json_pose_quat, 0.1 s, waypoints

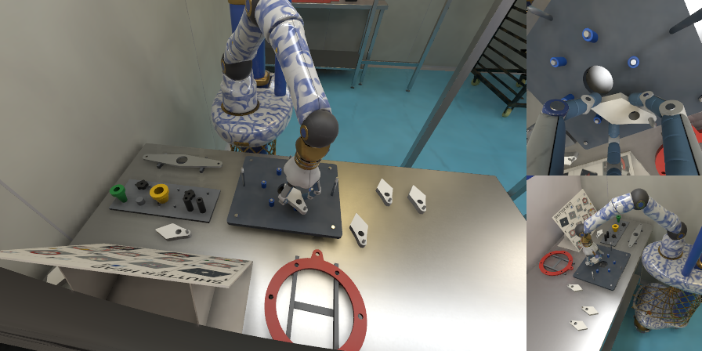R 486 254 84, -13 -14 -98, 89 42 -18, 47, tips 0 -30 146, 26 17 146, -30 17 147. Base. Camera 924 245 620, -67 -12 -73, -16 99 -1
{"arm": {"position": [0.486, 0.254, 0.084], "rotation": [0.020, -0.530, -0.843, 0.093], "gripper": 0.047, "thumb": [0.000, -0.030, 0.146], "index": [0.026, 0.017, 0.146], "middle": [-0.030, 0.017, 0.147]}, "base": [0.000, 0.000, 0.000]}

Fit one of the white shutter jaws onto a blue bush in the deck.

{"arm": {"position": [0.485, 0.253, 0.079], "rotation": [0.021, -0.530, -0.842, 0.093], "gripper": 0.033, "thumb": [0.000, -0.019, 0.142], "index": [0.012, 0.012, 0.141], "middle": [-0.012, 0.007, 0.140]}}
